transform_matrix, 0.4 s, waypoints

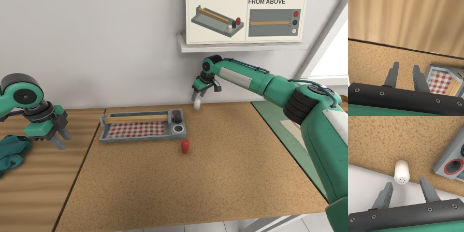R 799 -191 98, 22 16 -96, -55 83 1, 58. L 486 352 151, 0 0 -100, 100 -1 0, 30. Base. Head -5 42. Camera 139 -5 559, 74 -6 -67, -8 -100 0
right matrix: -0.806 -0.552 0.216 0.799 -0.529 0.834 0.158 -0.191 -0.267 0.013 -0.964 0.098; gripper: 0.058
left matrix: 0.009 1.000 -0.003 0.486 1.000 -0.009 -0.001 0.352 -0.001 -0.003 -1.000 0.151; gripper: 0.030
base: 0.000 0.000 0.000
head: -0.079 0.729

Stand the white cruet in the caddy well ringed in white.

right matrix: -0.836 -0.500 0.226 0.814 -0.484 0.866 0.126 -0.191 -0.259 -0.004 -0.966 0.096
left matrix: -0.001 1.000 -0.002 0.486 1.000 0.001 -0.001 0.351 -0.001 -0.002 -1.000 0.151
head: -0.082 0.729
